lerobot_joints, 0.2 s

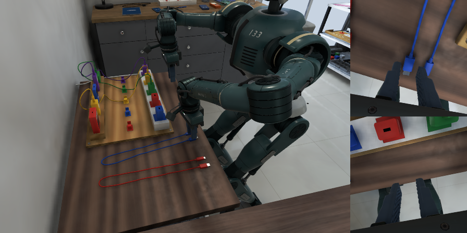R joints 89 31 -80 110 97 -100 -99, 383 -83 146, -8 1 -100, -1 -100 -1, 24. L joints 100 41 -116 117 94 -70 -99, 363 148 25, -10 -2 -99, 13 -99 0, 25. Torso joints 292. Base. Camera 592 755 614, -20 -76 -62, -97 26 0
{"right_j1.pos": 89.2, "right_j2.pos": 31.1, "right_j3.pos": -80.1, "right_j4.pos": 110.4, "right_j5.pos": 97.4, "right_j6.pos": -99.6, "right_j7.pos": -99.2, "right_grip.pos": 22, "left_j1.pos": 100.2, "left_j2.pos": 40.6, "left_j3.pos": -116.4, "left_j4.pos": 117.4, "left_j5.pos": 94.3, "left_j6.pos": -69.7, "left_j7.pos": -99.1, "left_grip.pos": 23, "t1.pos": 292.3, "forward.pos": 0.0, "left.pos": 0.0, "turn_left.pos": 0.0}

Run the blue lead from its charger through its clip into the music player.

{"right_j1.pos": 89.2, "right_j2.pos": 31.1, "right_j3.pos": -80.1, "right_j4.pos": 110.4, "right_j5.pos": 97.4, "right_j6.pos": -99.6, "right_j7.pos": -99.2, "right_grip.pos": 22, "left_j1.pos": 98.0, "left_j2.pos": 40.3, "left_j3.pos": -117.4, "left_j4.pos": 116.9, "left_j5.pos": 91.7, "left_j6.pos": -68.1, "left_j7.pos": -98.2, "left_grip.pos": 23, "t1.pos": 292.3, "forward.pos": 0.0, "left.pos": -0.2, "turn_left.pos": 0.0}
